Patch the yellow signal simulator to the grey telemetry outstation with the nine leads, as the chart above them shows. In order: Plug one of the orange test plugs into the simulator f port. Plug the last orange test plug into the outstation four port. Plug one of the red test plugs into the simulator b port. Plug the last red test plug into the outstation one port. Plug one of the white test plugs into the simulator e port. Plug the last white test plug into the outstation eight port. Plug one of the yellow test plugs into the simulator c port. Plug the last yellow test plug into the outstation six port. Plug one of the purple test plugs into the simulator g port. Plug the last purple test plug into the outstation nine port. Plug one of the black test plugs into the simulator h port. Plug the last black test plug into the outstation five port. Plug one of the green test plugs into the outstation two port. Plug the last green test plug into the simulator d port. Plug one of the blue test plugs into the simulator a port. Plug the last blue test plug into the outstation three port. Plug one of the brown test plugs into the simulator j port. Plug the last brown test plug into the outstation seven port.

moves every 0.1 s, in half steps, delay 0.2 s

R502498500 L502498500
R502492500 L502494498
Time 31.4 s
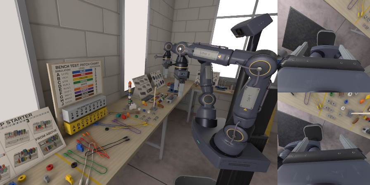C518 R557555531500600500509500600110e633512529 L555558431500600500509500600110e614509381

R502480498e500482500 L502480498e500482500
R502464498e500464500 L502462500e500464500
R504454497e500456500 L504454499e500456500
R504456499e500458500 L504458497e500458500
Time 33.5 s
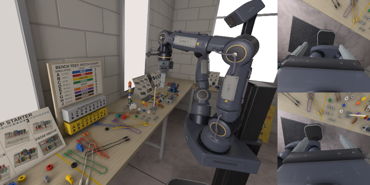C518 R539543530500600500524500597110e616501518 L522546431500600500524500597110e577498374

B558534458
B558534458
L504498499 B559535458
B557534459
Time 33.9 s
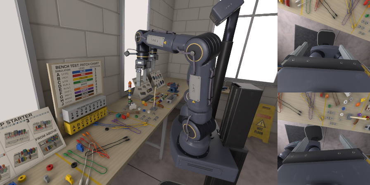C518 R523543531500600500536500593110e598501509 L494546435500600500536500593110e542498371

B553531462
B548529465
B543526469
B537523473
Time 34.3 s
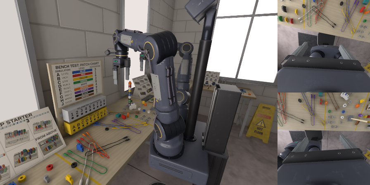C518 R510543533500600500545500589110e581501503 L471546441500600500545500589110e508498373

B531519478
R506498499 B524515482
B516509489
B508505494
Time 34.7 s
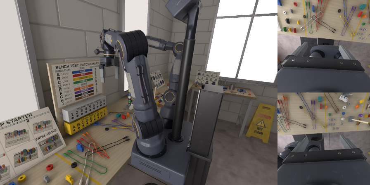C518 R501543536500600500552500585110e570501500 L455546447500600500552500585110e489498376

hold
hold
hold
hold
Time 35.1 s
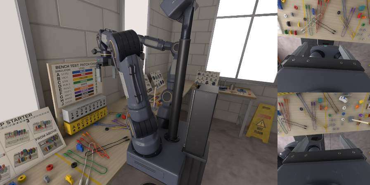C518 R502543536500600500552500585110e569501500 L455546447500600500553500585110e486498376

hold
hold
hold
R484514488500502502460 L501500478500494500460
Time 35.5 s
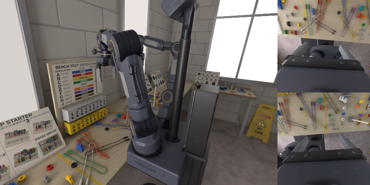C518 R501543536500600500552500585110e569501500 L454546447500600500553500585110e486498376

R465534478503504504460 L500500454500486500460
R445550467505504505460 L499498430500480500460
R436560460505506505460 L499498415500476500460
R432564456505506505460 L498500407500472500460
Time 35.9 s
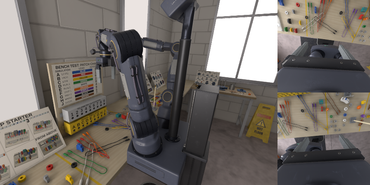C518 R494550533498600501554500584090e567501501 L454546439500600500545500589093e488499369

R430566459503506508460 L500500407500472500460
R428568459503506508460 L500500409500472500460
R430564459505506507460 L499498417500474500468
R428566457505506507465 L501498427498478500500
